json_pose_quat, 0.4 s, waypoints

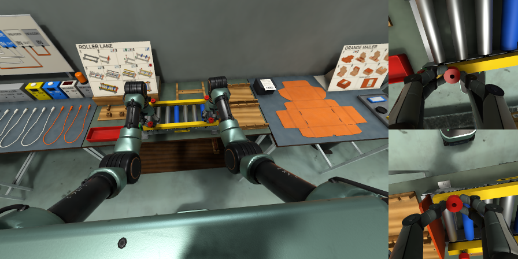R 606 -142 100, 0 0 -100, 11 99 0, 21, tips 0 -19 145, 12 19 146, -12 18 146. L 604 194 101, 0 0 -100, -24 -97 0, 20, tips 0 19 144, 12 -18 146, -12 -19 146. Base. Camera 127 -6 731, 55 -5 -83, -8 -100 0
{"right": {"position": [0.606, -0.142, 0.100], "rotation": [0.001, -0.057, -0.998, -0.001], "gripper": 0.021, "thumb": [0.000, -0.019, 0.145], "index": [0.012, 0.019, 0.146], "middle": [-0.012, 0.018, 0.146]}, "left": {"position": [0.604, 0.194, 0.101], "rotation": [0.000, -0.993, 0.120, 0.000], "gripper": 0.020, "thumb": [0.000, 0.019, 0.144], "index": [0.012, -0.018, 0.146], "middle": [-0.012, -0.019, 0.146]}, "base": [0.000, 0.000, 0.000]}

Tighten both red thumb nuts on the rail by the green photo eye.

{"right": {"position": [0.604, -0.141, 0.100], "rotation": [0.002, -0.482, -0.876, -0.001], "gripper": 0.006, "thumb": [0.000, 0.005, 0.133], "index": [0.012, -0.002, 0.138], "middle": [-0.012, -0.002, 0.138]}, "left": {"position": [0.602, 0.196, 0.101], "rotation": [0.001, -0.843, 0.538, 0.001], "gripper": 0.005, "thumb": [0.000, -0.013, 0.126], "index": [0.012, 0.006, 0.135], "middle": [-0.012, 0.007, 0.134]}}
